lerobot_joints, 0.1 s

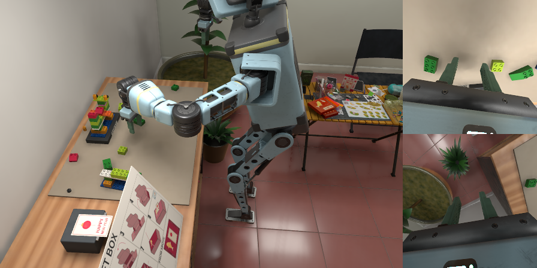R joints 112 70 -71 134 104 -104 77, 338 -297 202, 0 0 -100, 19 98 0, 39. L joints 108 57 -89 93 88 -88 22, 526 358 91, 0 0 -100, 24 97 0, 47. Torso joints 445. Base. Camera 77 1271 963, 13 -72 -68, -98 -18 1
{"right_j1.pos": 112.4, "right_j2.pos": 70.2, "right_j3.pos": -71.0, "right_j4.pos": 134.5, "right_j5.pos": 103.8, "right_j6.pos": -103.7, "right_j7.pos": 77.0, "right_grip.pos": 36, "left_j1.pos": 108.4, "left_j2.pos": 56.6, "left_j3.pos": -88.5, "left_j4.pos": 92.5, "left_j5.pos": 87.8, "left_j6.pos": -88.4, "left_j7.pos": 22.3, "left_grip.pos": 43, "t1.pos": 445.1, "forward.pos": 0.0, "left.pos": 0.0, "turn_left.pos": 0.0}

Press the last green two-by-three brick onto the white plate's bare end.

{"right_j1.pos": 112.3, "right_j2.pos": 70.2, "right_j3.pos": -71.1, "right_j4.pos": 134.5, "right_j5.pos": 103.8, "right_j6.pos": -103.6, "right_j7.pos": 76.9, "right_grip.pos": 36, "left_j1.pos": 107.5, "left_j2.pos": 49.2, "left_j3.pos": -89.0, "left_j4.pos": 90.3, "left_j5.pos": 87.0, "left_j6.pos": -87.5, "left_j7.pos": 24.5, "left_grip.pos": 43, "t1.pos": 445.5, "forward.pos": 0.0, "left.pos": 0.0, "turn_left.pos": 0.0}
